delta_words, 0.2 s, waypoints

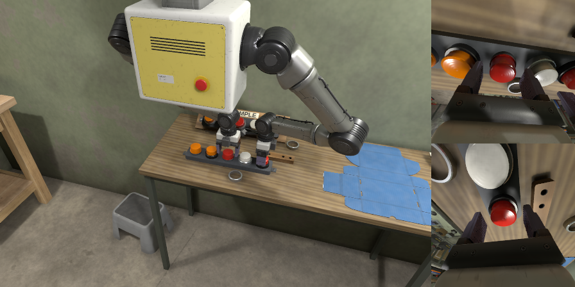R 196 847 1009, -1 100 0, 32 0 95, 71. L 47 848 1053, 0 100 0, 95 0 -32, 71. Base. Camera 914, -1 61 79, 100 1 0

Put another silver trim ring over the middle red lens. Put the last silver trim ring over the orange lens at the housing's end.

R right 16 up 25 away 14 L right 3 up 26 near 10 tipaway 0 B500500500
